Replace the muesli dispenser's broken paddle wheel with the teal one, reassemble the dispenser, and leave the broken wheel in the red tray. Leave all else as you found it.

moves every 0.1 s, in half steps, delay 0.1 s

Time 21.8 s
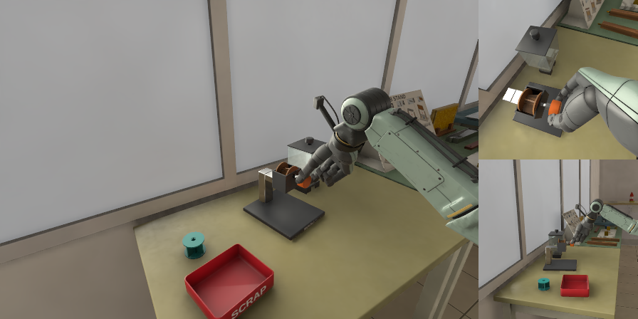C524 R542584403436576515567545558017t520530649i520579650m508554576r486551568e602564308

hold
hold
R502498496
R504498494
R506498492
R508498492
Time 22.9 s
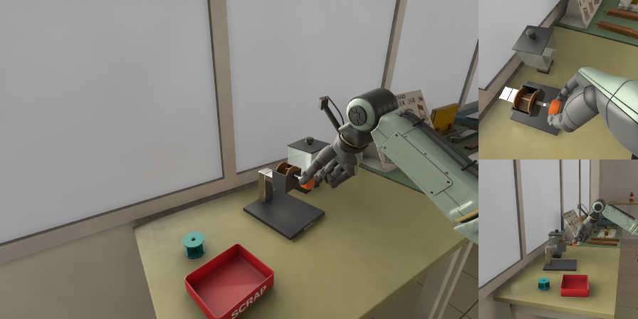C524 R543584401436576515567545558017t520530649i520579650m508554576r486551568e604564305

R508500492
R506500492
R506498492
R506498492
R506498494
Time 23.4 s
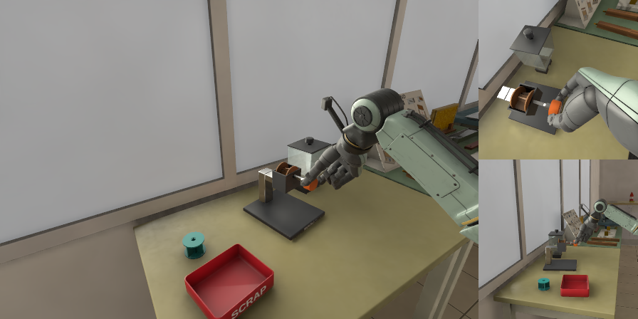C524 R545584399436576515567545558017t520530649i520579650m508554576r486551568e605565303

R508498494
R508500492
R506500492
R506500492
R508498492
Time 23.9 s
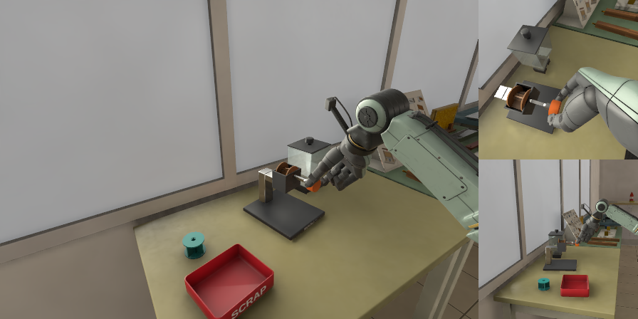C524 R547584397436576515567545558017t520530649i520579650m508554576r486551568e606565302

R508498492
R506498494
R504500494
hold
hold
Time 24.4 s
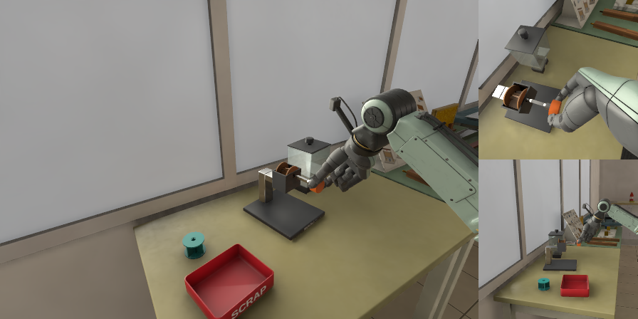C524 R548584395436576515567545558017t520530649i520579650m508554576r486551568e607566300

hold
R512500488
R524500474500504498500
R540506464504514490500
R552520464510524480500
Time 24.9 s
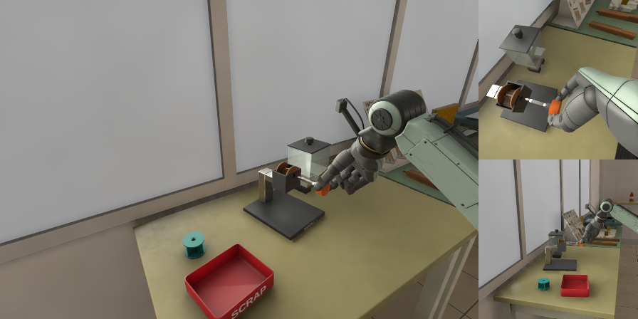C524 R552585392438577517570544557017t520530649i520579650m508554576r486551568e609566297

R562542489514532472500
R568564515514538468500
R566580529514538466500
R560584531514538468500
R538578518512532472500
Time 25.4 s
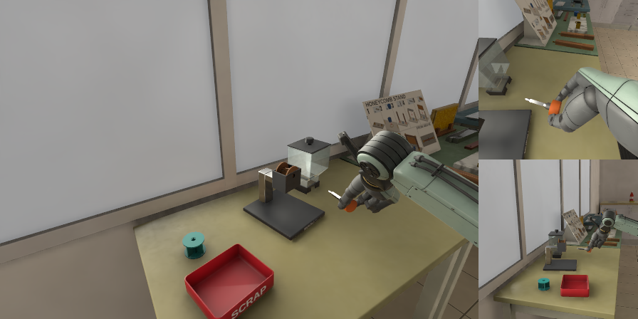C524 R571601394471586542593515534017t520530649i520579650m508554576r486551568e614567289

R516566508510524478500
R504546504506514488500
R500530500502506496500
R500520500
R500514500
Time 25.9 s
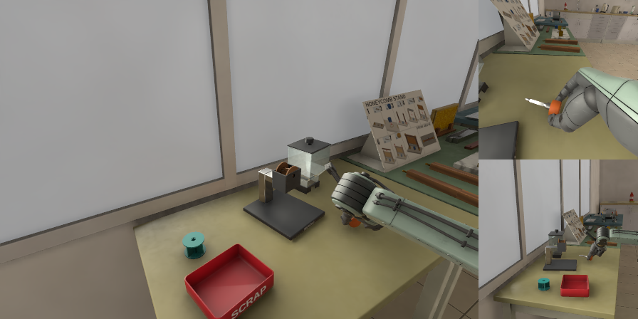C524 R576615396490585551598501519017t520530649i520579650m508554576r486551568e610567293

R500508500
hold
hold
hold
Rt501514497i502485497
Rt499500500i500499500
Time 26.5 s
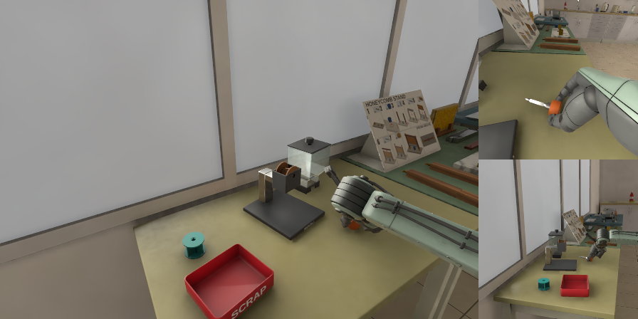C524 R576616396489586551598501519017t520530649i520579650m508554576r486551568e610567293

Rt500499500i500501500
hold
Rt501500500
Rt500499500i500500499
Rt500495500i499505500m500500501r500500501
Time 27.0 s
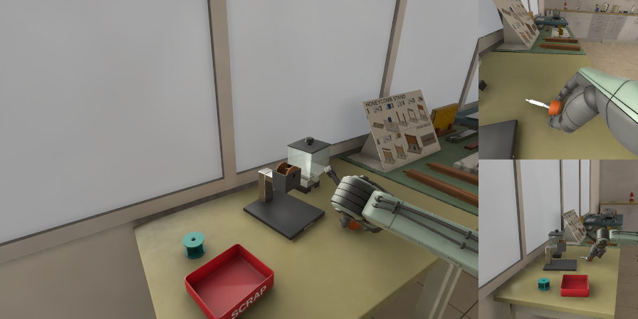C524 R576616396489586551598501519021t520527649i520582650m508554576r486551568e610567293

Rt500493500i499509500m500499506r500498506
Rt500495500m500500507r500499506
Rt500499500i500503500m500500507r500499506
Rm500500507r500499506
Rm500499506r500499505
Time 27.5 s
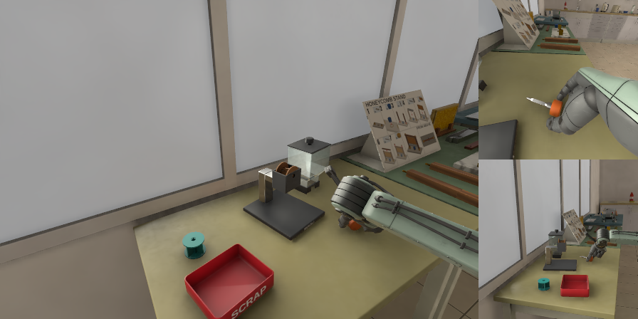C524 R576616396489586551598501519030t520522649i519590650m508553584r486550574e610567293

Rm500500503r500499504
Rm500500502
hold
hold
R500480500t500497500i500503500
R500458500t500494500i500506500
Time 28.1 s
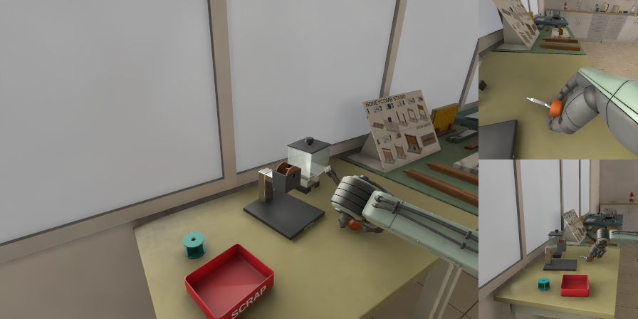C524 R576616396489586551598501519029t520522649i519590650m508552589r486548579e610567293

R500444500500496498500t500490500i500509500
R500438502500490496500t500489500i500511500
R496432504498474492500
R490426508496458486500t500495500
R480424512494448484500
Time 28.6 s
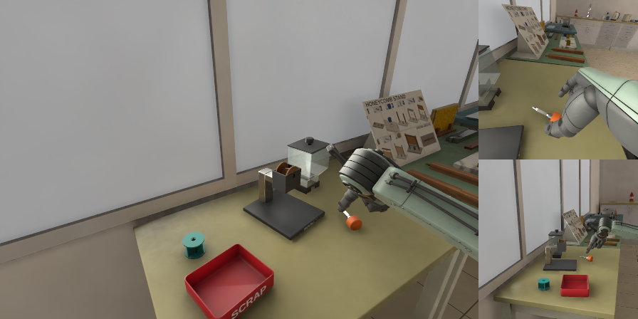C524 R575601396487586549596498530047t520511649i519602650m508553589r486548579e611567292

R474430514494444484500
R472442516496444484500
R472454516496444484500
R468460518496444484500
R466462518496444482500
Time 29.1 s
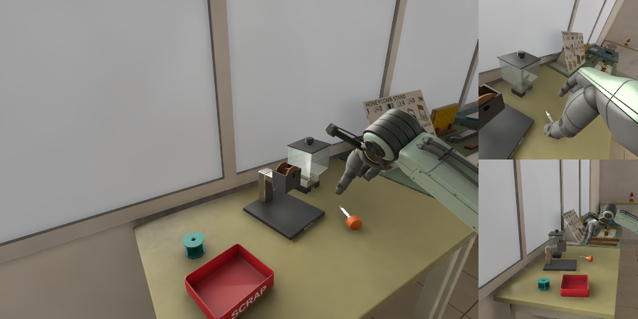C524 R567582400479592533562487577050t520509649i519603650m508553589r486548579e612567291

R462464520496444482500
R458462522494444484500
R452464522494444484500
R448464524494444484500
R446466526494444484500
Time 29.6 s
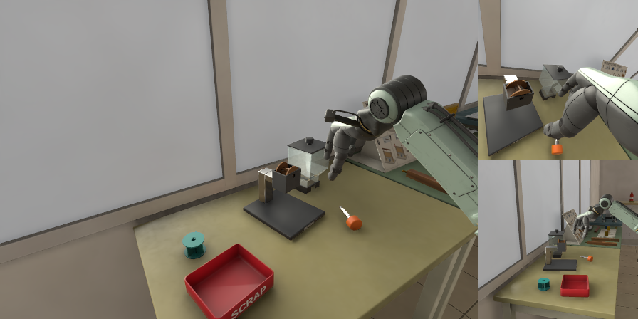C524 R555572405481597516510485598050t520509649i519603650m508553589r486548579e607566300

R442470527494444484500
R440476527494444484500
R440482525494444484500
R440492525494446484500
R440504525494450486500
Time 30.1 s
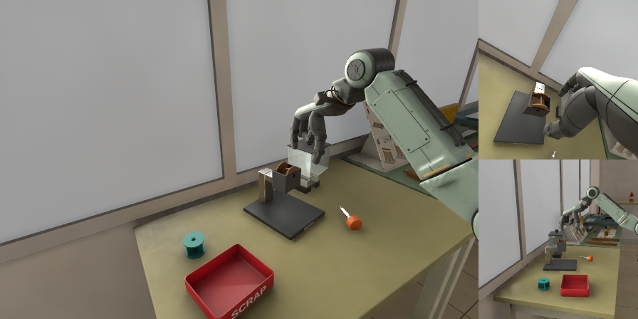C524 R539566412493600504456494590050t520509649i519603650m508553589r486548579e597559320

R450512522496462490500
R462516516498476494500
R480512506498488498500
hold
hold
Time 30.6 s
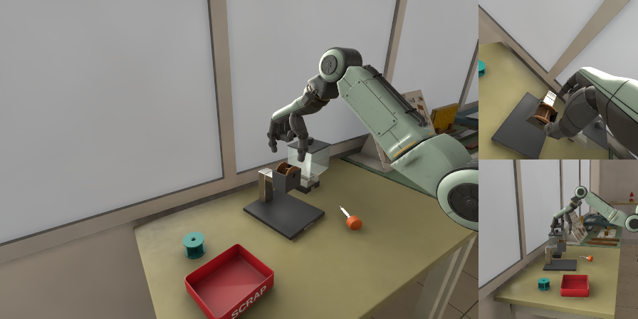C524 R529568416500600499434501575050t520509649i519603650m508553589r486548579e590553332

R500500500
R500502500t500502500
R498514500t500505500i500496500
R500528500502502500500t500505500
R500534500t500504500
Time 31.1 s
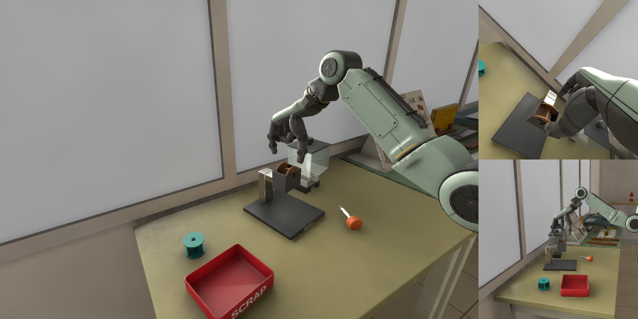C524 R529570416500600499434500575046t519511649i519601650m508553589r486548579e590553331

R500532500t500504500i500496500
R500530500t500504500i500496500
R500526500t500504500i500496500
R500514500t500504500i500495500
Rt500504500i500495500
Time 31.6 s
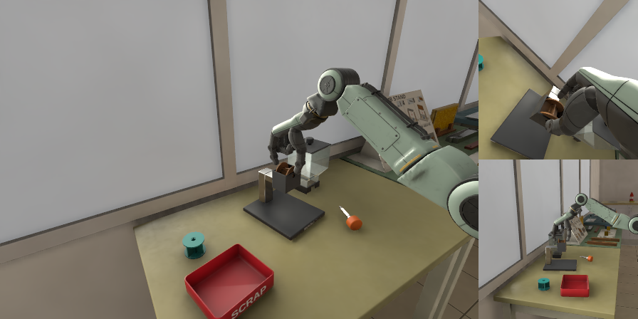C524 R529578416500600500435500576038t520517649i520596650m508553589r486548579e592555328

Rt500504500i500495500
Rt500504500i500494500
Rt500504500i500494500
Rt500504500i500494500
Rt500504500i500494500
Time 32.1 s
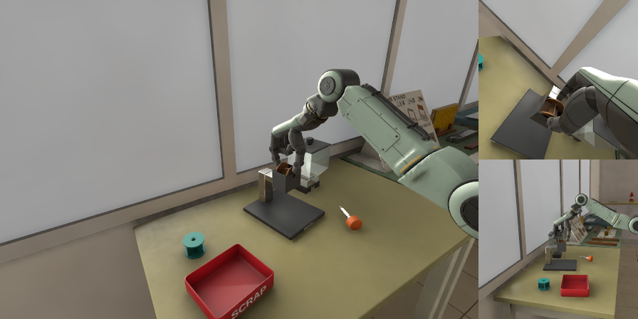C524 R529578416500600500435500576027t519523649i520587650m508553589r486548579e592555328

Rt500505500i500494500
Rt500505500i501493500
Rt500502499i500496499
Rt500507499i501492498m500500499r500500499
Rt501512498i502488497m500500496r500500496
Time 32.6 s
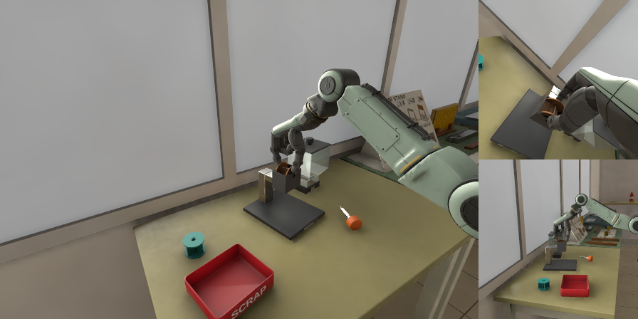C524 R529578416500600500435500576023t519525649i520582650m508553589r486548579e592555328

Rt501514497i502487497
Rt501515497i502486497m500500496r500500496
Rm500500496r500500497
Rm500500496r500500497
R500498500m500500496r500501497
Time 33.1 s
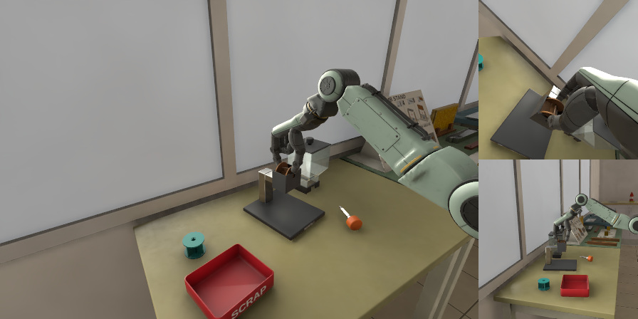C524 R529578416500600500435500576021t519527649i520582650m508553584r486548574e592555328

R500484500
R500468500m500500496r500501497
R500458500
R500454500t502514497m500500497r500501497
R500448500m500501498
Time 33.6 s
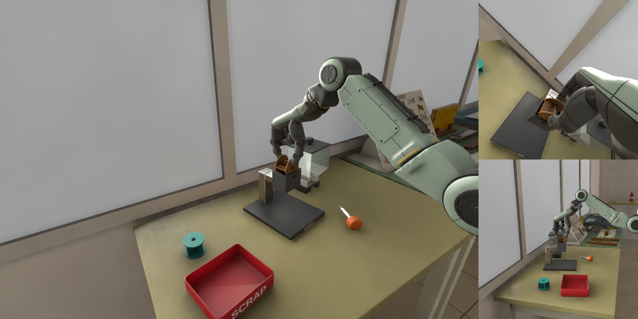C524 R529572416500600500435499576021t519527649i520582650m508553578r486550570e591554330

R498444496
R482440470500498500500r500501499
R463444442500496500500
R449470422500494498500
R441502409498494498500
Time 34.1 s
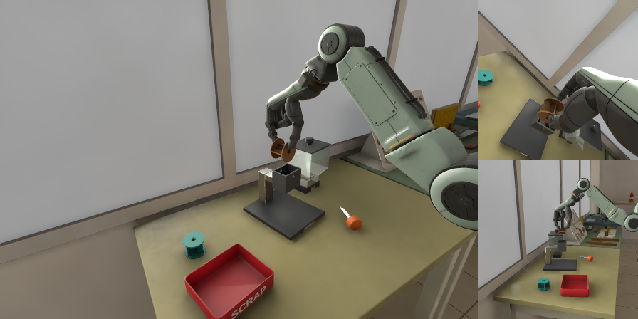C524 R524556407499600501433499574021t520527649i520582650m508554576r486551567e587552332

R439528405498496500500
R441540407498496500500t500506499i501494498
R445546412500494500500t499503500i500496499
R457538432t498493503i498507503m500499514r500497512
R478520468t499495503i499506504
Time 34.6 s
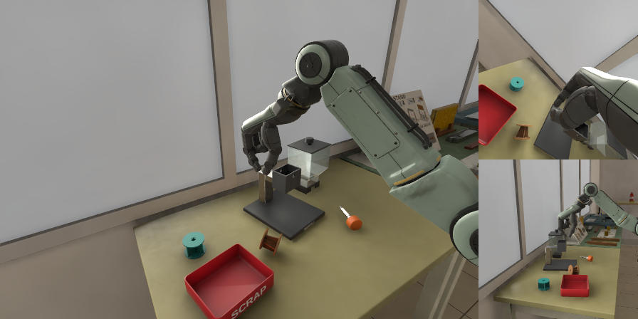C524 R508565382500600501430500571000t521542646i522566647m508554576r486551568e584557317

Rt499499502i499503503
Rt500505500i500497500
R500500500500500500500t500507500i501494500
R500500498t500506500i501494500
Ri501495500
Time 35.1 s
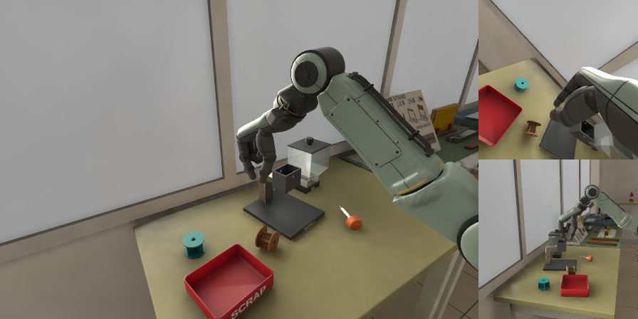C524 R506567380500600501430500571000t520542649i522569651m508553590r486548579e584558314

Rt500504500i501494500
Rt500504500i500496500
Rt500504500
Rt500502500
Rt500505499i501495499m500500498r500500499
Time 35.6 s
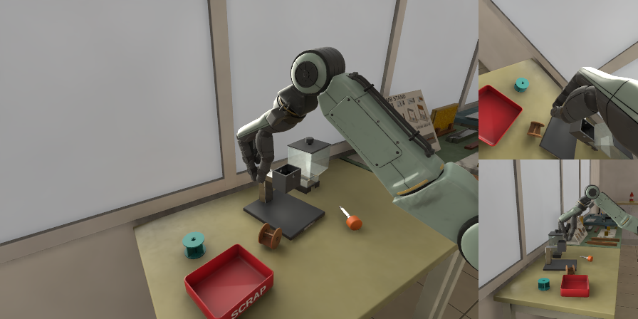C524 R506567380500600501430500571000t520546649i522563650m508553590r486548579e584558314

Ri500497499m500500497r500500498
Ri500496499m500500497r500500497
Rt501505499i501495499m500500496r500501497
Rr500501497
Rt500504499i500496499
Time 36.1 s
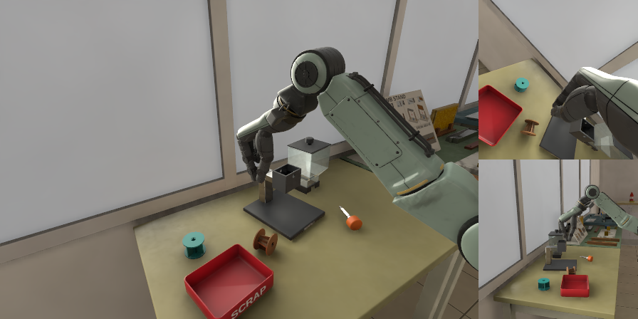C524 R506567380500600501430500571000t519547649i522562650m508553585r486549576e584558314

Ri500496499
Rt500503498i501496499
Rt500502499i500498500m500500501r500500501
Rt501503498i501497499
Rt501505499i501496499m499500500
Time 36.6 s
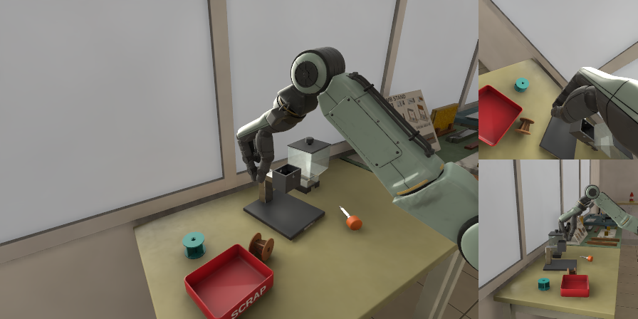C524 R506567380500600501430500571000t519547649i522562650m508553585r486549575e584558314

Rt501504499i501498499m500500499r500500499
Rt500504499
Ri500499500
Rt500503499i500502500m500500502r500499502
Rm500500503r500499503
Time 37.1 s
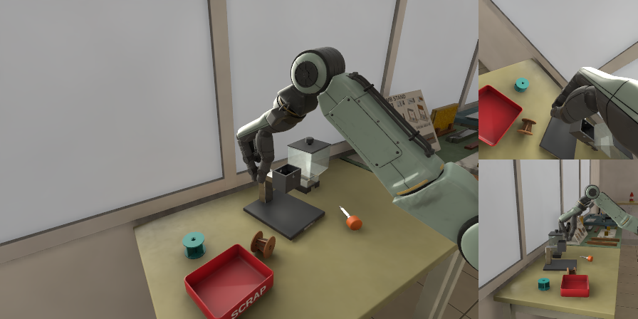C524 R506567380500600501430500571000t519546649i523561650m508553584r486549574e584558314

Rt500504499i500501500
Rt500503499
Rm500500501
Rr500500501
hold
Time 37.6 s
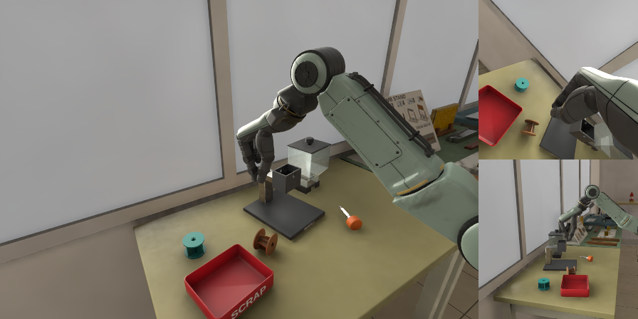C524 R506567380500600501430500571000t519545649i523560650m508553587r486548577e584558314

hold
hold
hold
hold
hold
Ri500502500
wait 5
Ri500503500
Rt500503498
R500504500t500502499
R502520500500498500500t499492501i498513503
R506542498500494500500t499474501i496534504m500500501r500500501
R510572498500490500500t500466500i497539501m500500502r500500502
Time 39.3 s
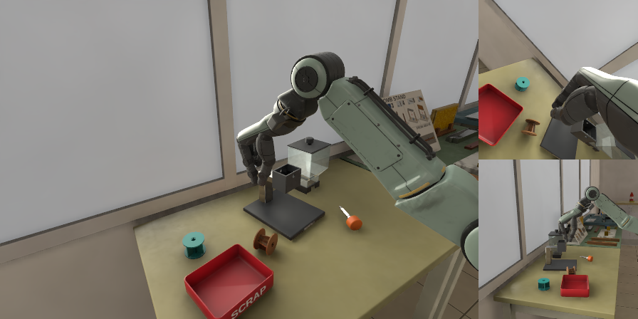C524 R506570380500600501429500570000t519541649i523566651m508553588r486548578e585558314

R514594498498484500500t501469499i498532498
R514600498498482502500t501483499i499520497
R512596498500484502500t500494499i499508498
R510576498500488502500
R508550498
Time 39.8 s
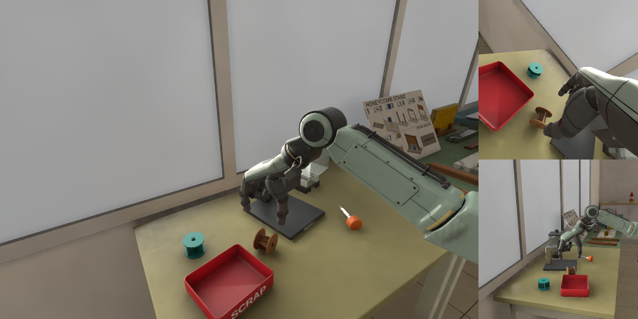C524 R510595379500600500419501559052t519508649i520605651m508553589r486548580e594562308

R504524498502498500500
hold
R500500500500500500500t500501500i500499499
hold
Rt500504500i500501499
R500512500t500507500i500499500
R500526500i500495500
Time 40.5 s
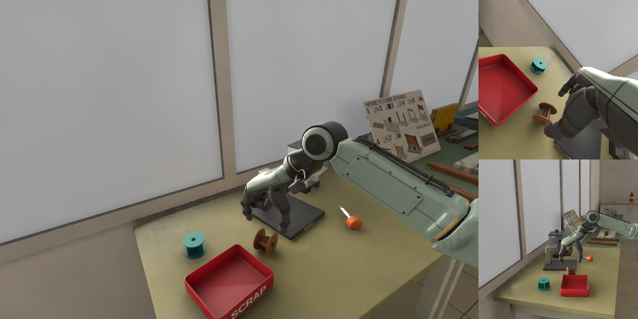C524 R510599379500600500418500558050t519509648i520604650m508553589r486548580e597563306

R500532500t500505500i500493500
R500530500t500504500i500494500
R500528500t500504500i500495500
R500524500t500504500i500495500
R502514500t500504500i500495500
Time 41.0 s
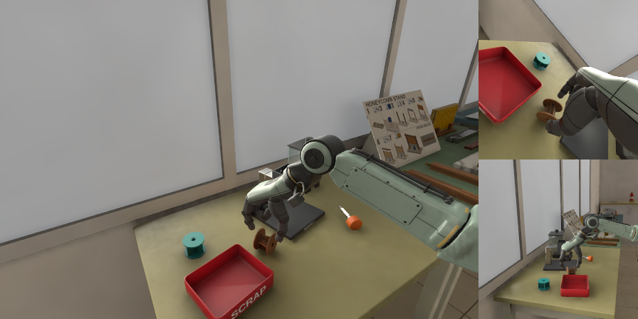C524 R510607379500600500418500558038t519517648i520597650m508553589r486548580e597564305

R500504500i500495500
Rt500503500i500495500
Rt501503500i500496500
Rt501503500i500496500
Rt500503500i500496500
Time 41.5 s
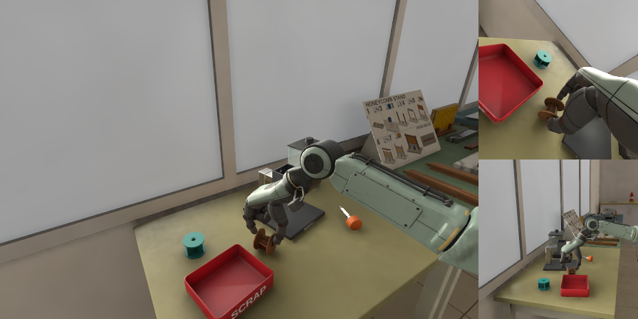C524 R510609379500600500418500558029t519522648i520589650m508553589r486548580e598564305

Rt500503500i500496500
Rt500503500i500496500
Rt500504500i500496500
Ri500496500
Rt500501500i500499500
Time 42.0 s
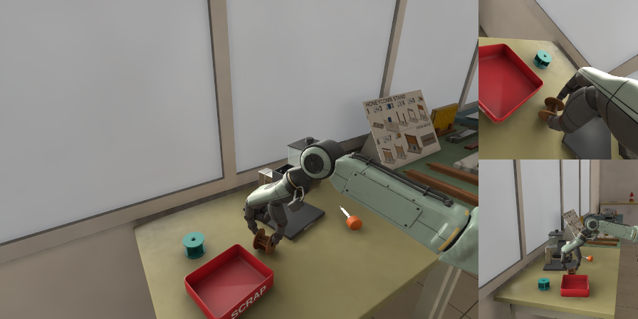C524 R510609379500600500418500558023t520526649i520584650m508553589r486548580e598564305

Rt500505499i501494499m500500498r500500498
Rt501510498i502490498m500499496r500500496
Rt501512498i502488498
Rt501513498i502487497m500500496r500500496
Rm500500496r500500497
R500498500i501488497m500500496r500500497
R500484500m500500496r500501497
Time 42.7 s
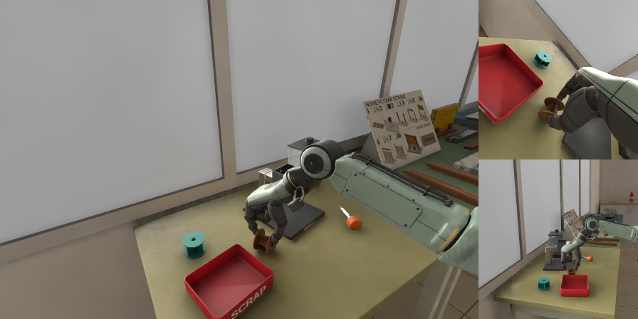C524 R510609379500600500418500558021t520527649i521582650m508552584r486548575e598564305

R500470500
R500462500m500500496r500501497
R500458500
R500452500m500501497r500501497
R496450496
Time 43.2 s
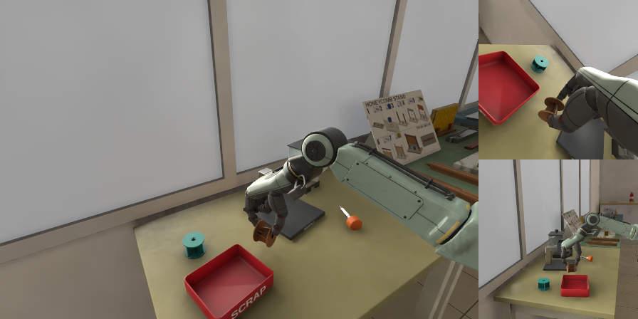C524 R510601379500600500418500558021t520527649i520582650m508552578r486550570e597563306

R480456474500498500500
R460468450m500501499r500501499
R443488429500498500500
R435508419498496500500
R437518419
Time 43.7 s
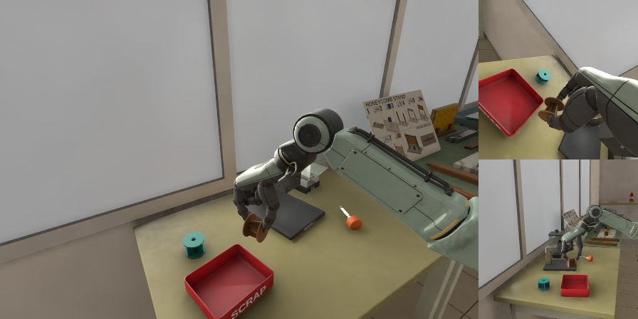C524 R502591369500600500418499557021t520527649i520582650m508554576r486551568e593563305

R441518425500498500500
R454512444
R470506464
R486504482
hold
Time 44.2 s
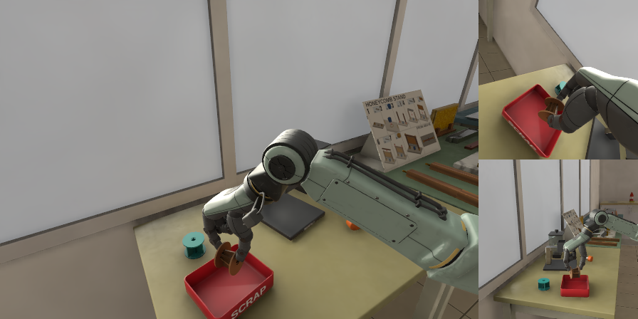C524 R488595351500600500417500556021t520527649i520582650m508554576r486551568e589562300

hold
hold
R502516500
R502532500
R500534500
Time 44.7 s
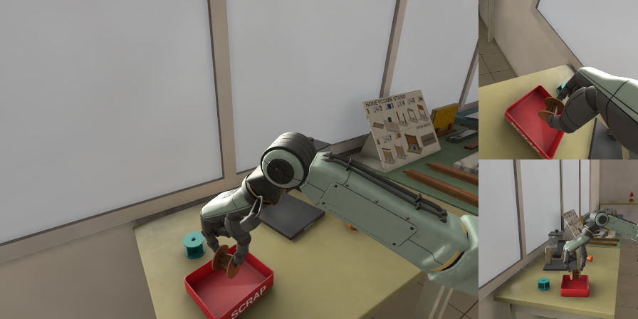C524 R488597350500600500417500555021t520527649i520582650m508554576r486551568e589563300

R500530500
R502526498
R502524498500500502500
R500522500
R500520502
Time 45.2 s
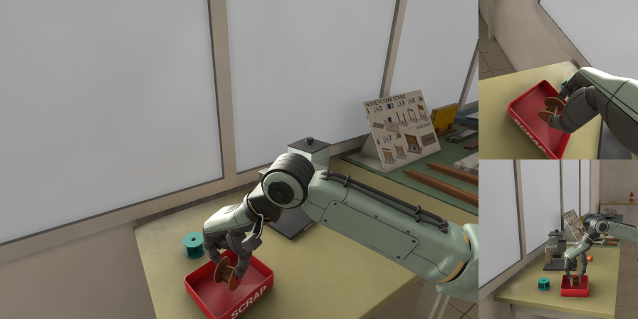C524 R488605350500600500417500555021t520527649i520582650m508554576r486551568e591563299

R500512500
hold
hold
R500500500t501510498i501491498
Rt500503500i500497500
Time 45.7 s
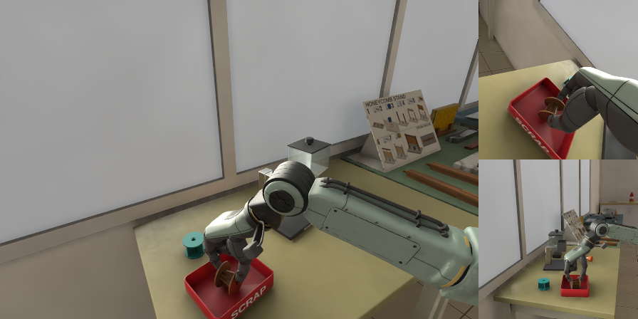C524 R488608350499600500417499555021t520527649i520582650m508554576r486551568e592563299

Rt500499500i500501500
hold
Rt500499500
Rt500499500i500501500
Rt500497500i500503500
Rt500494500i500507500m500499504r500499503
Rt500496500m500499507r500498507
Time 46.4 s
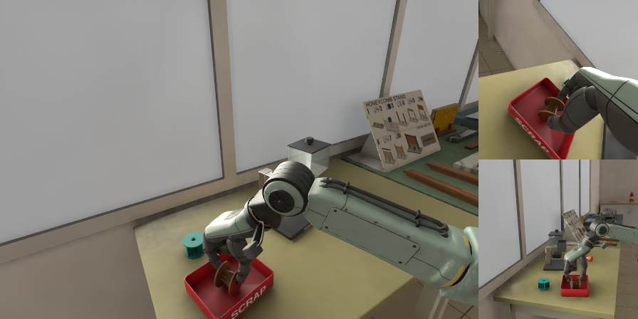C524 R488608350499600500417499555026t519525649i520585650m508554576r486551568e592563299

Rt500498500i500503500m500500507r500497508
Rm500500507r500498507
Rt500501500m499500506r500499505
Rm499499506
hold
